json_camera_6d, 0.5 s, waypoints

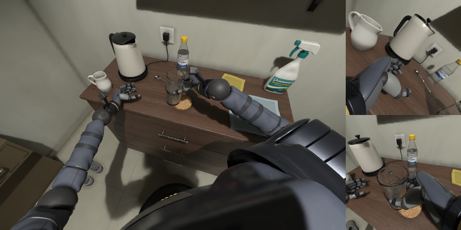R 30 -120 630, -66 29 69, 18 -83 53, 59, tips 35 13 125, 24 91 128, 3 83 125, -13 87 121, -28 91 109. L -195 -129 711, 82 -30 49, 54 69 -47, 61, tips 12 -9 123, 20 -97 126, 4 -72 124, -12 -81 122, -27 -90 108. Camera 557, 0 -57 -82
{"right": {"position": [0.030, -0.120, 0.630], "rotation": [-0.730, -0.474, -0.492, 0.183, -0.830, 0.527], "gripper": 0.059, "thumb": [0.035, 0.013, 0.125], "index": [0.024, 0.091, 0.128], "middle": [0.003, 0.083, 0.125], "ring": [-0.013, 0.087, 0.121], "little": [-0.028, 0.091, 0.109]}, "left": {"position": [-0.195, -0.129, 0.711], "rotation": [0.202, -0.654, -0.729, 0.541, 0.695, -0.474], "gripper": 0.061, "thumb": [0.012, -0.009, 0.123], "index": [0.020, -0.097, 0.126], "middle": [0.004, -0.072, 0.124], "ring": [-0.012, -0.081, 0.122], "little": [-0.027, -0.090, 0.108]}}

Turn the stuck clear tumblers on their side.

{"right": {"position": [0.033, -0.106, 0.657], "rotation": [-0.747, -0.489, -0.451, 0.194, -0.809, 0.555], "gripper": 0.000, "thumb": [0.023, 0.068, 0.101], "index": [0.021, 0.057, 0.121], "middle": [0.004, 0.057, 0.119], "ring": [-0.012, 0.071, 0.120], "little": [-0.028, 0.079, 0.109]}, "left": {"position": [-0.194, -0.130, 0.716], "rotation": [0.200, -0.658, -0.726, 0.542, 0.691, -0.478], "gripper": 0.061, "thumb": [0.012, -0.009, 0.123], "index": [0.020, -0.098, 0.126], "middle": [0.004, -0.071, 0.125], "ring": [-0.012, -0.082, 0.122], "little": [-0.027, -0.091, 0.108]}}
